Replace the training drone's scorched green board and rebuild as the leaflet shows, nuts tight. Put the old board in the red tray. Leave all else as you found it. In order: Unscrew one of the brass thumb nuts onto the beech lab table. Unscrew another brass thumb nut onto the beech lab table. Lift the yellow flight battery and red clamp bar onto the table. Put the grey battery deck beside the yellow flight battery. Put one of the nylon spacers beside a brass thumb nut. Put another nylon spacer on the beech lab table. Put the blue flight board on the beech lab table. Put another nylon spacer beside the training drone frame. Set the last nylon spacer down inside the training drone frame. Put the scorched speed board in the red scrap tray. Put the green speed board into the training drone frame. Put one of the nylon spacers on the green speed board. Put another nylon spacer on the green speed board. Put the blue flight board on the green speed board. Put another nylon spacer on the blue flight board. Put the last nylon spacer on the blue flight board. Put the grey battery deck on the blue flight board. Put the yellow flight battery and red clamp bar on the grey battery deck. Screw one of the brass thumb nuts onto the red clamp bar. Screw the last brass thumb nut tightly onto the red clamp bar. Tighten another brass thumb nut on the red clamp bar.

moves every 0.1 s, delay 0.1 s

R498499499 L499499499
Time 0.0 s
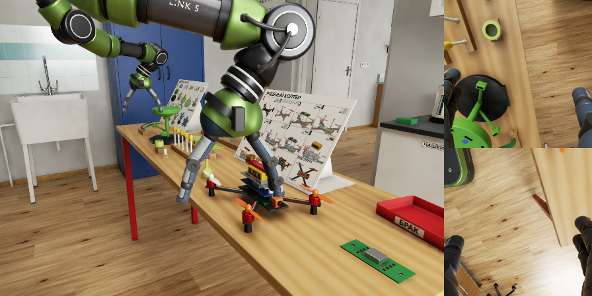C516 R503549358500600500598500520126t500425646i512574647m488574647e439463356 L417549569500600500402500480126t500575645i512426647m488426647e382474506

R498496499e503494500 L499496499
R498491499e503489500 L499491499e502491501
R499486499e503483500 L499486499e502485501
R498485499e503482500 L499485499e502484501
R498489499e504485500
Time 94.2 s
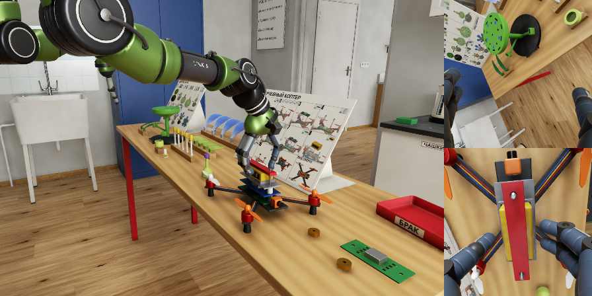C516 R524567435499600500409499458052t500465645i512533647m488534647e451487367 L404523552522570568478572434126t500575645i512426647m488426647e369490446

R500502499
hold
hold
hold
hold
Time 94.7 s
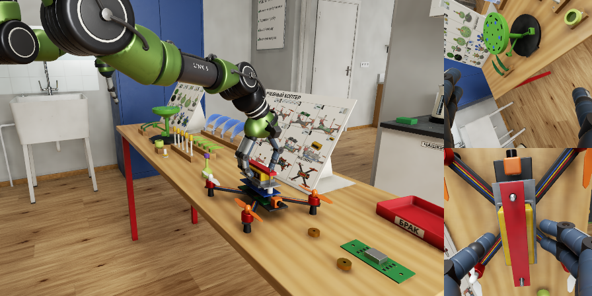C516 R524569435499600500409500458052t500465645i512533647m488534647e451487368 L404523552522570568478572434126t500575645i512426647m488426647e369490446

Rt500504500i500496500m500496500
Rt500512500i500488500m500488500
Ri500488500m500488500
Rt500502500i500498500m500498500
Rt500506498i500495498m500495498
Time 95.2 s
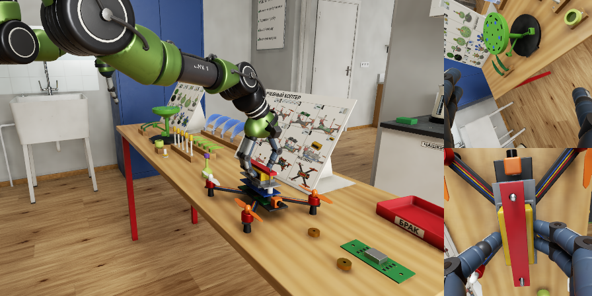C516 R524569435499600500409500458034t500474645i512525647m488525647e451487368 L404523552522570568478572434126t500575645i512426647m488426647e369490446

Rt500513496i500491497m500491497
Rt500517494i500487496m500487496
Rt500515495
R499499499t500515495i500486496m500487496
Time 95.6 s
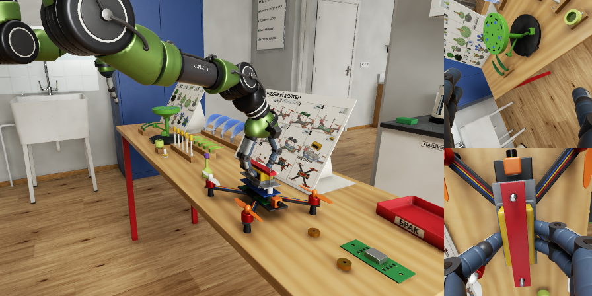C516 R524569435499600500409500458031t500476644i512524646m488524646e451487368 L404523552522570568478572434126t500575645i512426647m488426647e369490446

hold
hold
hold
R500498499
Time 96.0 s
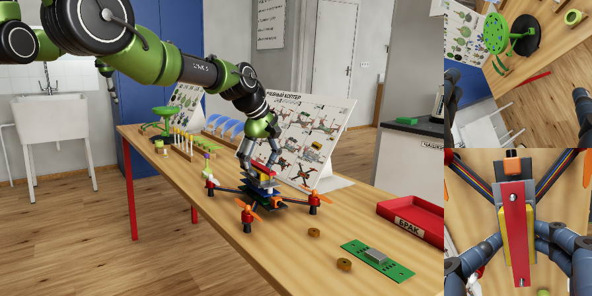C516 R524569435499600500409500458031t500476644i512524646m488524646e451487368 L404523552522570568478572434126t500575645i512426647m488426647e369490446

R500493499
R500486499
R499476499
R500467498
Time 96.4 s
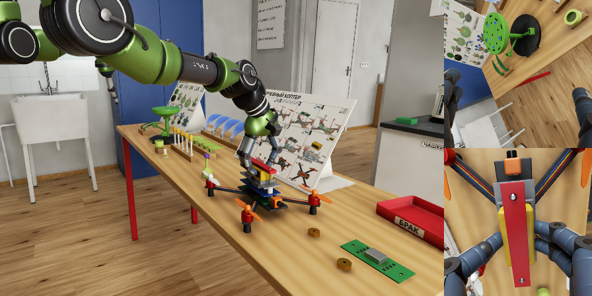C516 R524567435499600500409500458031t500476644i512524646m488524646e451487367 L404523552522570568478572434126t500575645i512426647m488426647e369490446

R501461494500502500500
R503460489500505500500
R506465480500509500500
R510473471500514500500
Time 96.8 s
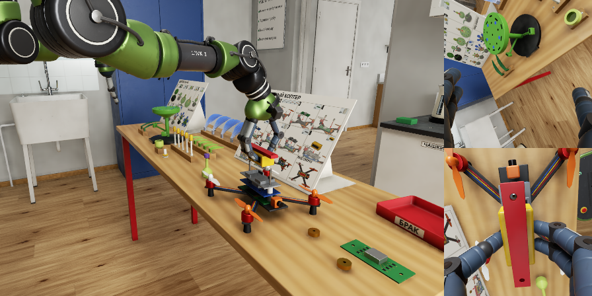C516 R525556433500600501408500460031t500476644i512524646m488524646e449488365 L404523552522570568478572434126t500575645i512426647m488426647e369490446

R513483461500518500500
R516490454500522500500
R518497448500524500500
R518503445499525500500
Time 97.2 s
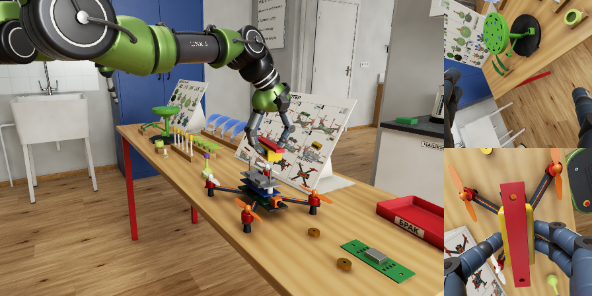C516 R530550420500600501402500481031t500476644i512524646m488524646e446489360 L404523552522570568478572434126t500575645i512426647m488426647e369490446

R519508444499526500500
R519511444499526500500
R519515444500526500500
R519517444500526499500
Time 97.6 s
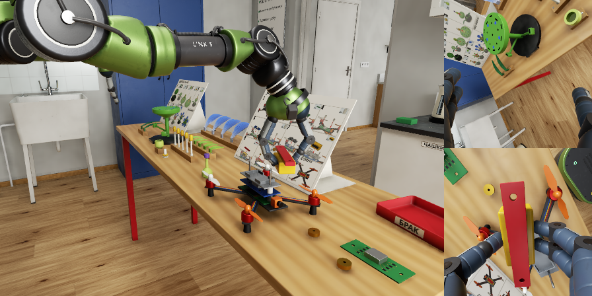C516 R535554404500600501400499508031t500476644i512524646m488524646e446489357 L404523552522570568478572434126t500575645i512426647m488426647e369490446

R519519444499526499500
R519520445499526499500
R519521445499526500500
R519523444500526500500
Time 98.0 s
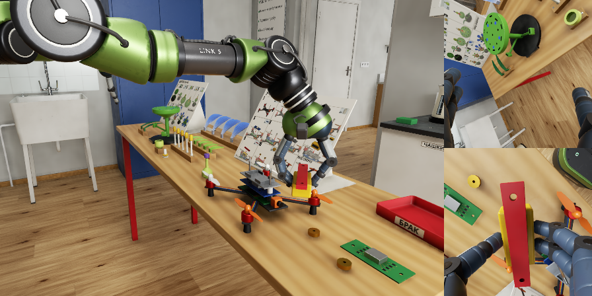C516 R541560387500600501406500534031t500476644i512524646m488524646e448489356 L404523552522570568478572434126t500575645i512426647m488426647e369490446

R519524444500526500500
R519526444500526499500
R519527444499526499500
R518529445499526500500
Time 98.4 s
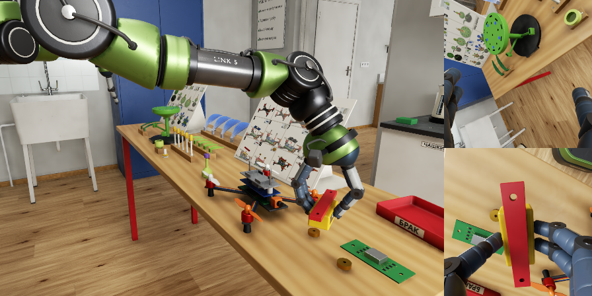C516 R547568370500600501419500558031t500476644i512524646m488524646e453488355 L404523552522570568478572434126t500575645i512426647m488426647e369490446

R517529447499525500500
R516530450499523500500
R514529456499520500500
R512527464499517499500
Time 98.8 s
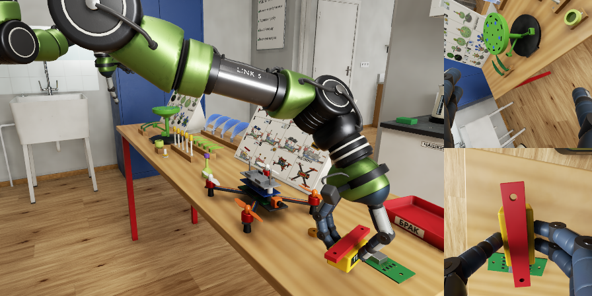C516 R552576357500600501434500575031t500476644i512524646m488524646e461486355 L404523552522570568478572434126t500575645i512426647m488426647e369490446

R508524475500512499500
R504521484
R501518491500504500500
R500515496
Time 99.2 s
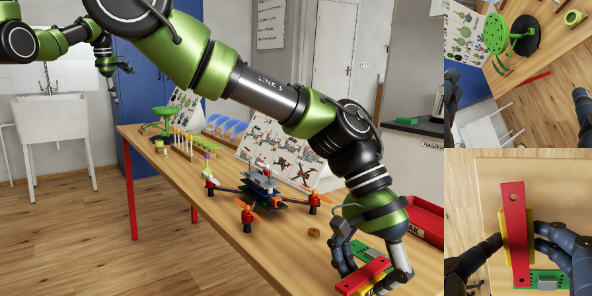C516 R555584349501600501444500583031t500476644i512524646m488524646e471482354 L404523552522570568478572434126t500575645i512426647m488426647e369490446

hold
hold
R499501500
hold
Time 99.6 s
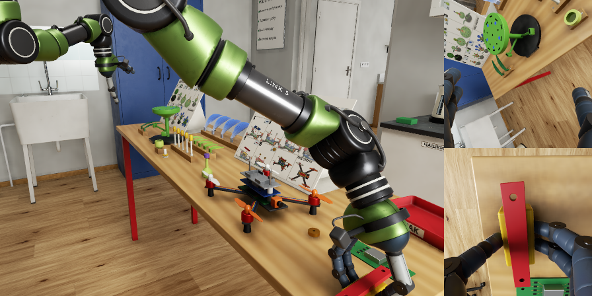C516 R555587348500600500445500584031t500476644i512524646m488524646e476480354 L404523552522570568478572434126t500575645i512426647m488426647e369490446

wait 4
R499499500
hold
hold
Rt500507498i500493498m500493498
Rt500501500i500499500m500499500
R499499500t500499500i500502500m500502500
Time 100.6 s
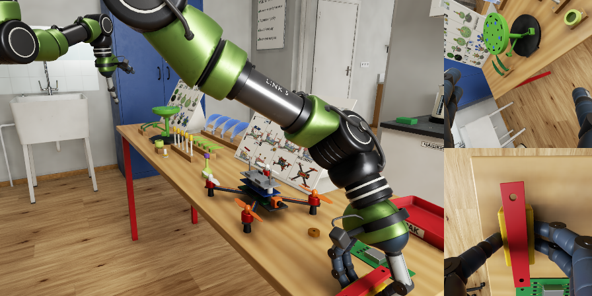C516 R555587348500600500445500583031t500476644i512524646m488524646e476480354 L404523552522570568478572434126t500575645i512426647m488426647e369490446

Rt500498500i500503500m500503500
Rt500497500i500504500m500504500
Rt500492500i500508500m500508500
Rt500492500
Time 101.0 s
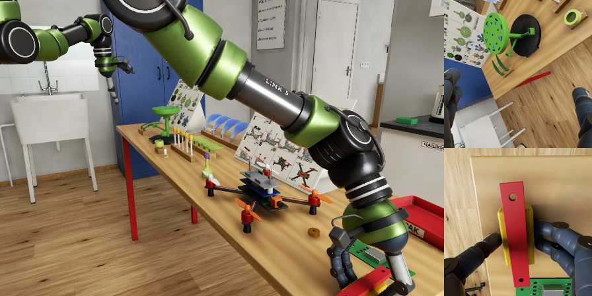C516 R555587348500600500445500583038t500472645i512528646m488528646e476480354 L404523552522570568478572434126t500575645i512426647m488426647e369490446

Ri500506500m500506500
Rt500496501
Rt500498501m500502501
R499498500
R499497500
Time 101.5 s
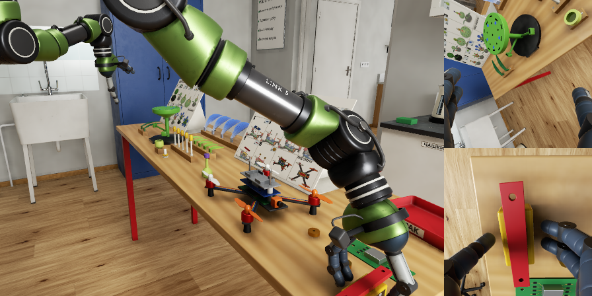C516 R555587348500600500445500583054t500464645i512535646m488535646e476480354 L404523552522570568478572434126t500575645i512426647m488426647e369490446

R499492500
R499485500
R499477500
R498472499
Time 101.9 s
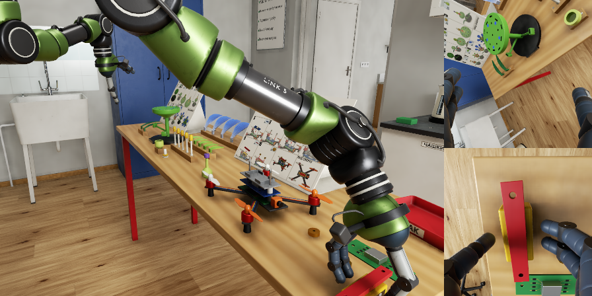C516 R555585349500600500445500583054t500464646i512535646m488535647e474481354 L404523552522570568478572434126t500575645i512426647m488426647e369490446

R496471507500496500500
R491473521500489500500
R487476535500482500500
R483478545500477500500
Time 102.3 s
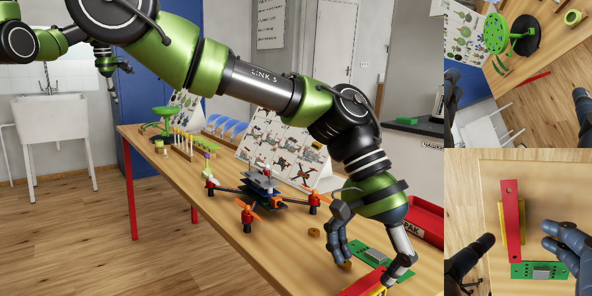C516 R554577352500600500441500580054t500464646i512535646m488535647e466484354 L404523552522570568478572434126t500575645i512426647m488426647e369490446

R481480550500474500500
R480481552500473500500
R480483553500473500500
R480484553501473500500
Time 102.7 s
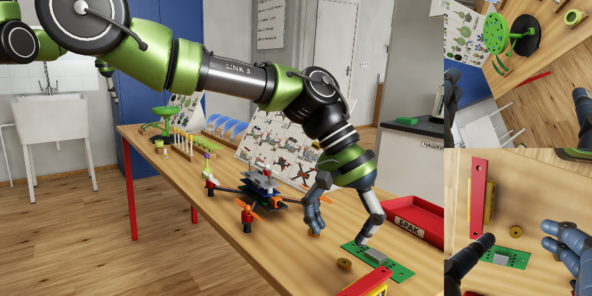C516 R548571366500600500422501562054t500464646i512535646m488535647e456487355 L404523552522570568478572434126t500575645i512426647m488426647e369490446

R480485553501473500500
R480486553501472500500
R480486553501472500500
R480486553501472500500
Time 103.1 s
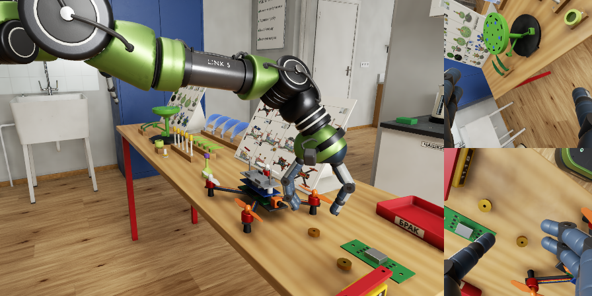C516 R543566383500600500407501538054t500464646i512535646m488535647e450488356 L404523552522570568478572434126t500575645i512426647m488426647e369490446

R480487552501473500500
R480487552501473500500
R480488552501473500500
R480488553500473500500
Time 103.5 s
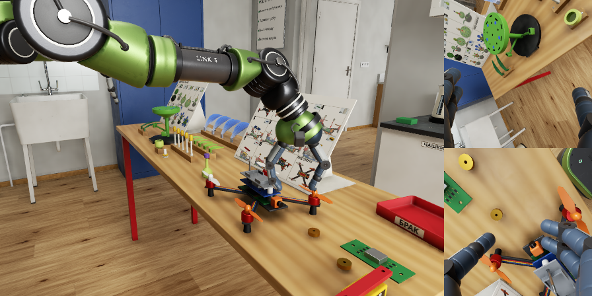C516 R537562399501600500400501510054t500464646i512535646m488535647e447489357 L404523552522570568478572434126t500575645i512426647m488426647e369490446

R481488553500473500500
R481488553500473500500
R482489550501474501500
R483490547501476501500
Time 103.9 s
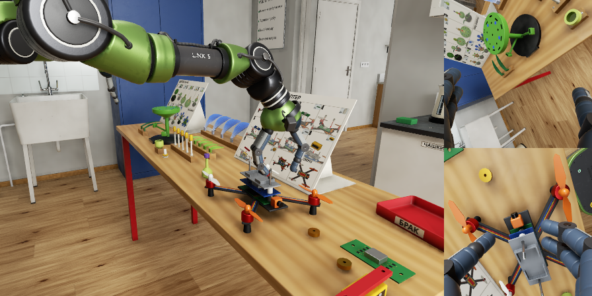C516 R532559415501600500402500482054t500464646i512535646m488535647e446489359 L404523552522570568478572434126t500575645i512426647m488426647e369490446

R485491539501479501500
R488494530501484500500
R492496520501489500500
hold
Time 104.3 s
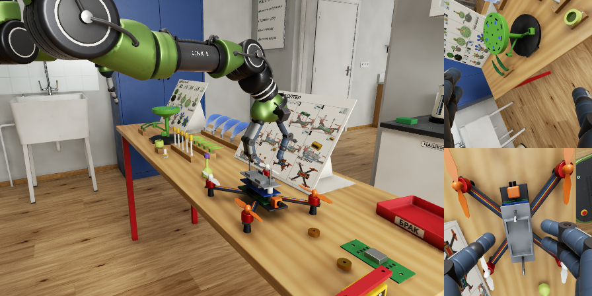C516 R527557427500600500408500461054t500464646i512535646m488535647e448488362 L404523552522570568478572434126t500575645i512426647m488426647e369490446

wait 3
R499499499
hold
R499502499
R499508499
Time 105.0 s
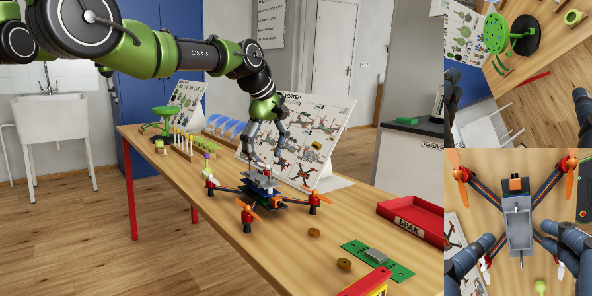C516 R527557429500600501409500458054t500464646i512535646m488535647e448488363 L404523552522570568478572434126t500575645i512426647m488426647e369490446

R499516498
R500525498
R500530498499500500500
R500532499
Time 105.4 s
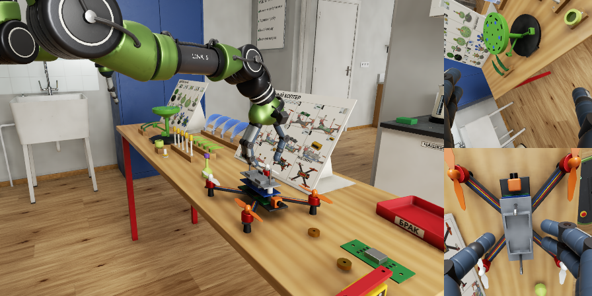C516 R527560429500600501409500458054t500464646i512535646m488535647e448488363 L404523552522570568478572434126t500575645i512426647m488426647e369490446

R499528499
R499522499
R499515499
hold
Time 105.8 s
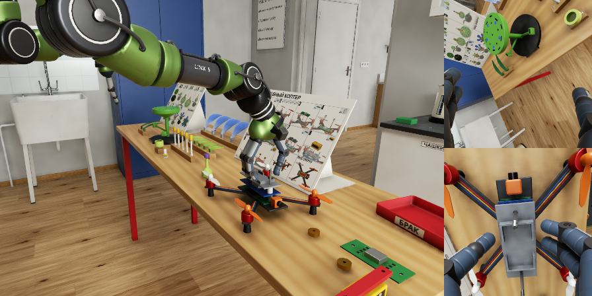C516 R527569429500600499409499458054t500464646i512535646m488535647e451487365 L404523552522570568478572434126t500575645i512426647m488426647e369490446

hold
hold
hold
hold
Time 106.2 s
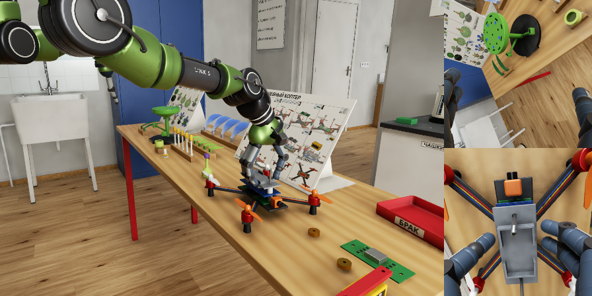C516 R527572429500600500409500458054t500464646i512535646m488535647e451487366 L404523552522570568478572434126t500575645i512426647m488426647e369490446

hold
R500499499
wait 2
Rt500508500i500492501m500491500
R500500499t500512500i500489501m500488500
Rt500502500i500499500m500498500
Rt500505499i500496499m500496499
Rt500510497i500493498m500493498
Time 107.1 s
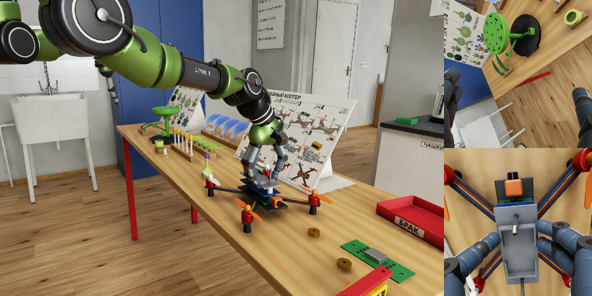C516 R527572429500600500409500458042t500470646i512529647m488529647e451487366 L404523552522570568478572434126t500575645i512426647m488426647e369490446

Rt500513496i500490497m500490497
Ri500491498
Rt500513497i500490498m500489498
hold
Rt500512497
hold
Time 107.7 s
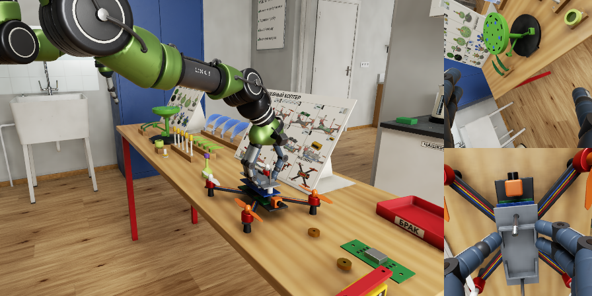C516 R527572429500600500409500458038t500472645i512528646m488527647e451487366 L404523552522570568478572434126t500575645i512426647m488426647e369490446

hold
R500495499
R500488499
R499480499
R499474499
R499471499
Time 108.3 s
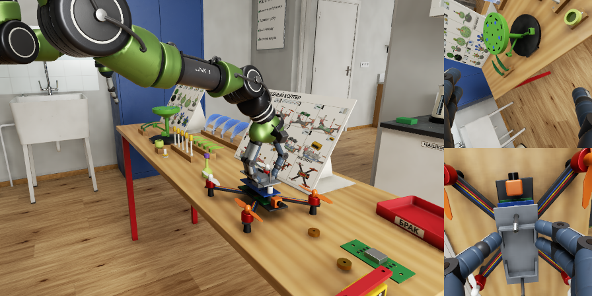C516 R527568429500600500409500458038t500472645i512528646m488527647e450487365 L404523552522570568478572434126t500575645i512426647m488426647e369490446

R500469499
R500468499
R500469499
R501473494500502500500
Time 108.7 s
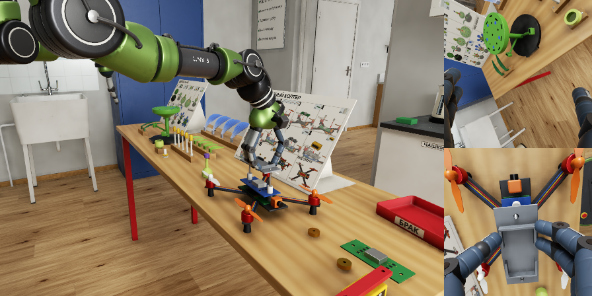C516 R527561429500600500409500458038t500472645i512528646m488527647e449488364 L404523552522570568478572434126t500575645i512426647m488426647e369490446

R503480485500507500500
R506487474500512500500
R509494463500518500500
R512499455500521500500
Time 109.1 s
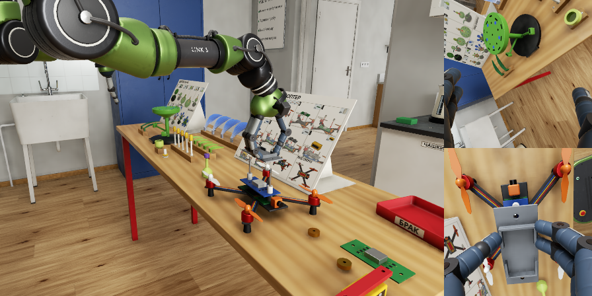C516 R528553425500600500407500464038t500472645i512528646m488527647e447488361 L404523552522570568478572434126t500575645i512426647m488426647e369490446

R513504450500524500500
R514506448500525500500
R514508446500526500500
R514509446500526500500
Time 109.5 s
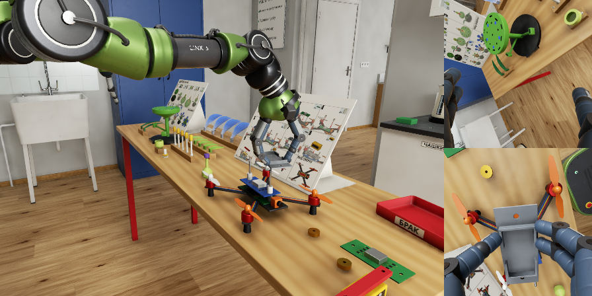C516 R531554412500600500401500485038t500472645i512528646m488527647e445489358 L404523552522570568478572434126t500575645i512426647m488426647e369490446

R515510446500526499500
R514512446499526500500
R514513445499526500500
R514513446499526500500
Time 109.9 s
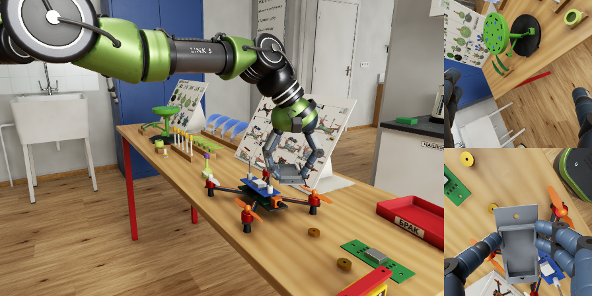C516 R536557396500600501401500512038t500472645i512528646m488527647e444489355 L404523552522570568478572434126t500575645i512426647m488426647e369490446

R514513446499526499500
R514514446499526499500
R514515446499526500500
R514516446500526500500
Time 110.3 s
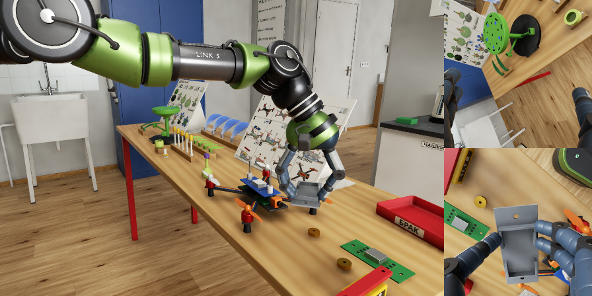C516 R541562378500600500409500541038t500472645i512528646m488527647e446489354 L404523552522570568478572434126t500575645i512426647m488426647e369490446

R514517446500527500500
R514518446500527499500
R514520446499526500500
R514521448499525500500
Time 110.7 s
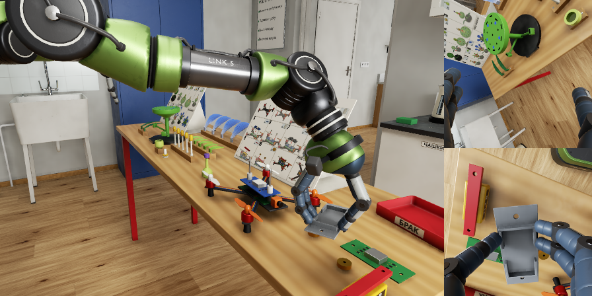C516 R544567364500600501422499562038t500472645i512528646m488527647e450489353 L404523552522570568478572434126t500575645i512426647m488426647e369490446

R512522452499523500500
R510522460499519499500
R506522472499513499500
R503520483500508500500
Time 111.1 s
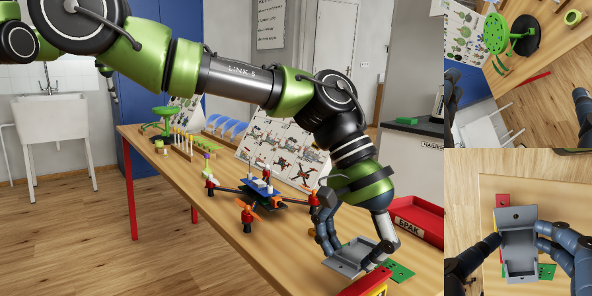C516 R549574349500600500439499579038t500472645i512528646m488527647e458487352 L404523552522570568478572434126t500575645i512426647m488426647e369490446

R501518492500504500500
R499514496
hold
hold
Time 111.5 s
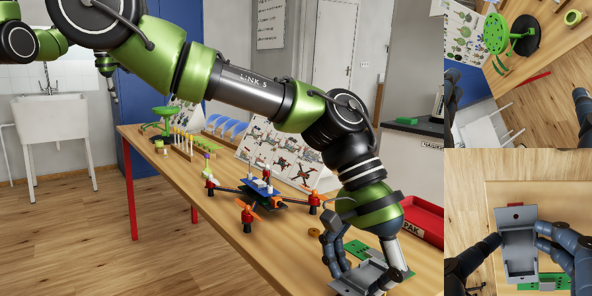C516 R550580345500600500445499584038t500472645i512528646m488527647e463485352 L404523552522570568478572434126t500575645i512426647m488426647e369490446

hold
hold
Rt500509498i500492498m500492498
Rt500503499i500497499m500497499
R500499500t500499500i500501500m500501500
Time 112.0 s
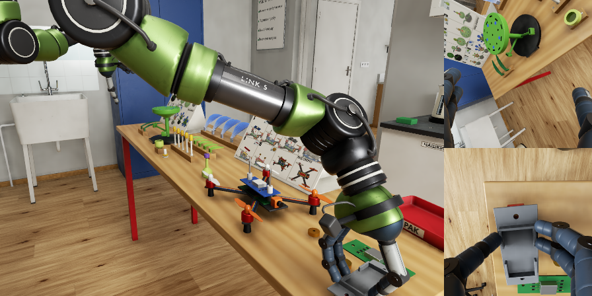C516 R549581345500600500445500584038t500472645i512528646m488528647e463485352 L404523552522570568478572434126t500575645i512426647m488426647e369490446

Rt500498500i500502500m500502500
Rt500497500i500503500m500503500
Rt500496500i500504500m500504500
Rt500494500i500505500m500506500
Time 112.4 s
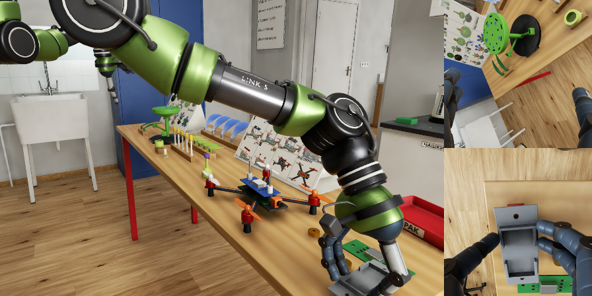C516 R550581345500600500445500584044t500469645i512530646m488530647e463485352 L404523552522570568478572434126t500575645i512426647m488426647e369490446

hold
R499499499m500503500
Rm500501500
hold
R499498500
R499496500
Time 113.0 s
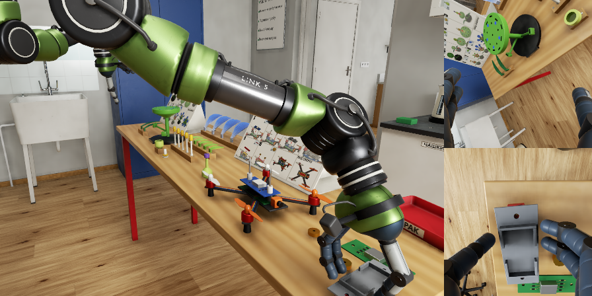C516 R550580345500600500445500584054t500464645i512534646m488535647e463485352 L404523552522570568478572434126t500575645i512426647m488426647e369490446

R499490500
R499485501
R497480507500496500500
R495479516500491500500
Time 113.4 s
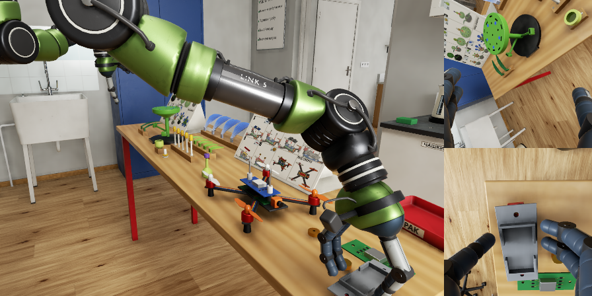C516 R550578345500600500445500584054t500464645i512534646m488535647e462486352 L404523552522570568478572434126t500575645i512426647m488426647e369490446

R492479528500485500500
R489480537501481500500
R488481544501477500500
R487483547501476501500
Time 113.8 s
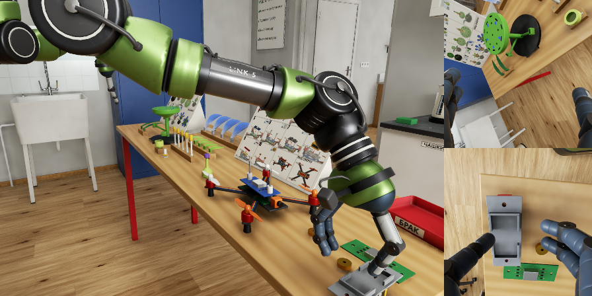C516 R548572353500600500433500575054t500464645i512534646m488535647e454488353 L404523552522570568478572434126t500575645i512426647m488426647e369490446

R487485548501475501500
R487486548501475501500
R487487549501474501500
R487488549501474501500
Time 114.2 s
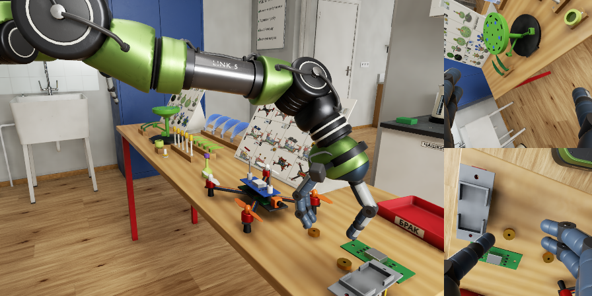C516 R544567368499600500417499555054t500464645i512534646m488535647e449489354 L404523552522570568478572434126t500575645i512426647m488426647e369490446

R487488549501474501500
R487488549501474501500
R486489549501474501500
R486489549501474501500
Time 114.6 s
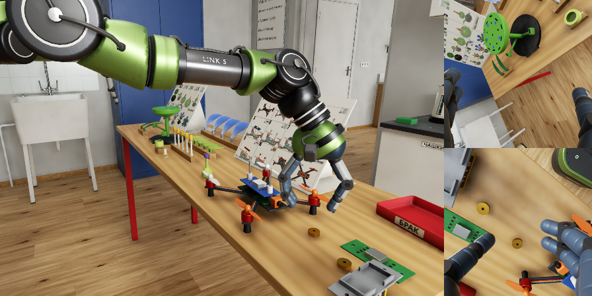C516 R541564381498600500406498534054t500464645i512534646m488535647e447489355 L404523552522570568478572434126t500575645i512426647m488426647e369490446

R486490549501475501500
R487490549501475501500
R487490549501475502500
R487490549501474502500
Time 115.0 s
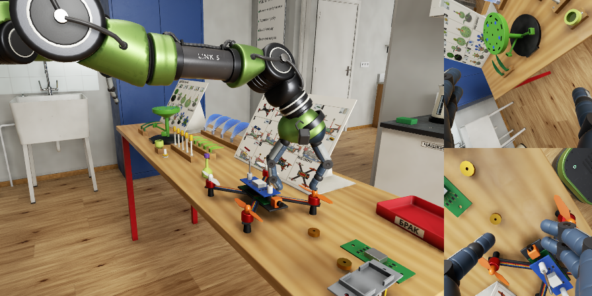C516 R537561396497600500400497508054t500464645i512534646m488535647e447489357 L404523552522570568478572434126t500575645i512426647m488426647e369490446

R487491549501474502500
R487491548500475501500
R488492545500477501500
R489493540500479501500
